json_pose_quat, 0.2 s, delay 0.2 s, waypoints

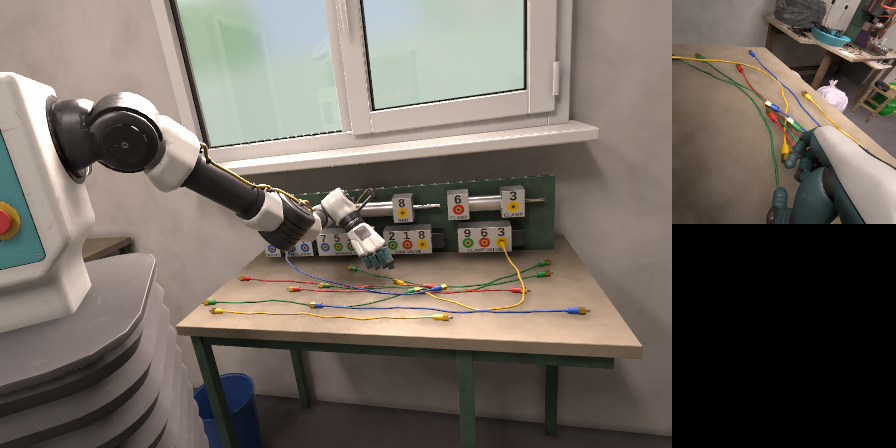R 250 -692 33, -1 -33 -94, -100 1 0, 14, tips 17 27 107, 17 67 108, 6 44 74, -10 41 66, -21 40 59. Base. Camera -652 -285 478, 91 -28 -29, -34 -93 -14
{"arm": {"position": [0.250, -0.692, 0.033], "rotation": [0.121, 0.694, -0.700, 0.118], "gripper": 0.014, "thumb": [0.017, 0.027, 0.107], "index": [0.017, 0.067, 0.108], "middle": [0.006, 0.044, 0.074], "ring": [-0.010, 0.041, 0.066], "little": [-0.021, 0.040, 0.059]}, "base": [0.000, 0.000, 0.000]}

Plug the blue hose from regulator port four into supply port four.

{"arm": {"position": [0.252, -0.691, 0.033], "rotation": [0.123, 0.697, -0.696, 0.122], "thumb": [0.017, 0.026, 0.107], "middle": [0.006, 0.043, 0.072], "ring": [-0.010, 0.041, 0.064]}, "base": [0.077, 0.056, -0.135]}
